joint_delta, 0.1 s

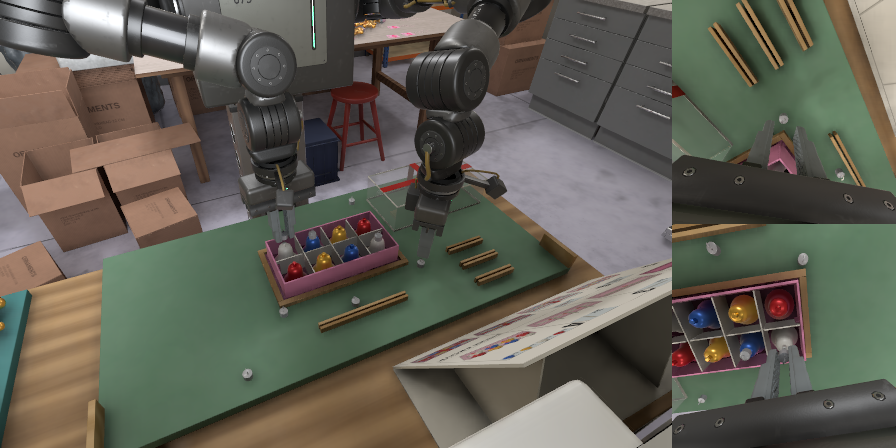R joints 105 15 -112 109 -69 8 -4, 475 -111 96, 0 0 -100, 11 -99 0, 13. L joints 103 9 -120 82 -64 17 29, 579 118 75, 0 0 -100, 72 -69 0, 26. Torso joints 688. Base. Camera 963 -211 540, -70 29 -66, 38 93 0

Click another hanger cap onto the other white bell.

R498497486498514494500487 B500500500
